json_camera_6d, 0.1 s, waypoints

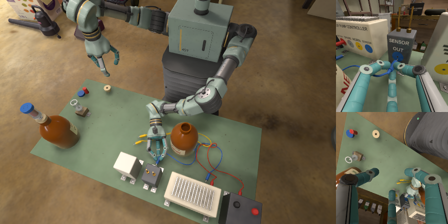R -263 -197 749, 3 51 86, 94 28 -20, 66, tips 0 -41 147, 35 20 146, -35 21 147. L -43 213 802, 9 96 -26, -87 -5 -49, 8, tips 0 12 145, 12 -5 145, -10 -5 146. Base. Camera 850, -3 -50 -86
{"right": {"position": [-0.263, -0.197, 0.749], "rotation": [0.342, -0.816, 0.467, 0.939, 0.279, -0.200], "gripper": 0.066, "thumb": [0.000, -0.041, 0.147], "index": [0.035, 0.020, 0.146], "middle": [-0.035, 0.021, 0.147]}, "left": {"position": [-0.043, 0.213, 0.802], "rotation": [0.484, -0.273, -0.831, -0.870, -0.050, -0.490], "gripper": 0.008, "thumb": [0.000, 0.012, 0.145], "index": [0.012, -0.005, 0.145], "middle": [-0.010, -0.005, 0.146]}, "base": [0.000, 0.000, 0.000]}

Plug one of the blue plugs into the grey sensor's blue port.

{"right": {"position": [-0.263, -0.197, 0.749], "rotation": [0.341, -0.819, 0.462, 0.939, 0.281, -0.196], "gripper": 0.066, "thumb": [0.000, -0.041, 0.147], "index": [0.035, 0.020, 0.146], "middle": [-0.036, 0.021, 0.147]}, "left": {"position": [-0.044, 0.215, 0.800], "rotation": [0.491, -0.295, -0.820, -0.860, -0.014, -0.510], "gripper": 0.000, "thumb": [0.000, -0.002, 0.138], "index": [-0.006, 0.004, 0.134], "middle": [0.010, 0.006, 0.133]}, "base": [0.000, 0.000, 0.000]}
